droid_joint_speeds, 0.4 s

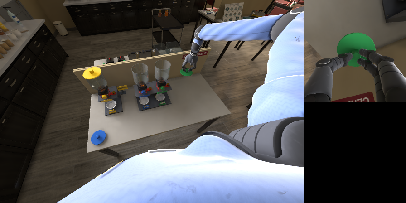R joints 99 54 -121 80 -62 2 56, 854 -592 250, 12 -6 -99, 50 87 1, 15, tips 0 -19 176, 15 20 178, -15 17 177. Torso joints 869. Base. Head -15 56. Camera 126 -28 932, 54 -14 -83, -26 -97 0

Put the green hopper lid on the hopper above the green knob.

[0.29, 0.09, 0.07, 0.42, -0.30, -0.04, 0.27, 1.00, 0.000, 0.003, -0.003, 0.000, -0.003, -0.003, 0.000, 0.000, 0.000, -0.002, 0.000, 0.000, 0.000, 0.00, 0.00]
